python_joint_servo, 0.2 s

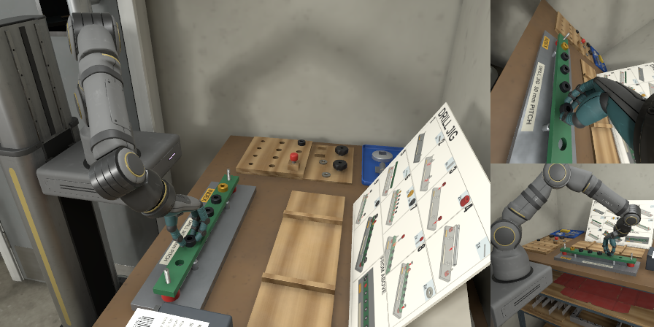R joints 46 39 -8 87 43 74 -131, 396 -270 67, 4 -1 -100, 53 85 2, 16, tips 13 24 104, 20 53 105, 5 52 105. Torso joints 519. Base. Camera 666 -793 534, -25 84 -48, 96 26 -4
arm.servo_j([0.810, 0.672, -0.138, 1.516, 0.743, 1.298, -2.294])
arm.gripper.move(0.016)
arm.move_thumb(0.013, 0.024, 0.104)
arm.move_index(0.020, 0.053, 0.105)
arm.move_middle(0.005, 0.052, 0.105)
torso.move(0.519)
base.move(0.000, 0.000, 0.000)

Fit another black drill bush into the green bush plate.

arm.servo_j([0.810, 0.679, -0.136, 1.520, 0.746, 1.289, -2.299])
arm.gripper.move(0.001)
arm.move_thumb(0.014, 0.038, 0.100)
arm.move_index(0.019, 0.047, 0.103)
arm.move_middle(0.004, 0.044, 0.102)
